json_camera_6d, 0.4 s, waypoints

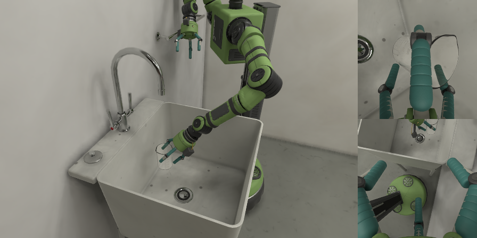R 47 -310 1137, -3 99 -15, -93 -8 -35, 102. L -54 165 1043, -64 62 46, -76 -55 -34, 81. Camera 1465, -1 -83 -56
{"right": {"position": [0.047, -0.310, 1.137], "rotation": [0.357, -0.135, -0.924, -0.934, -0.080, -0.349], "gripper": 0.102}, "left": {"position": [-0.054, 0.165, 1.043], "rotation": [-0.045, 0.564, -0.824, -0.765, -0.550, -0.335], "gripper": 0.081}}

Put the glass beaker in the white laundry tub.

{"right": {"position": [0.047, -0.310, 1.137], "rotation": [0.357, -0.136, -0.924, -0.934, -0.080, -0.349], "gripper": 0.102}, "left": {"position": [-0.046, 0.266, 1.092], "rotation": [-0.085, 0.560, -0.824, -0.764, -0.567, -0.307], "gripper": 0.071}}
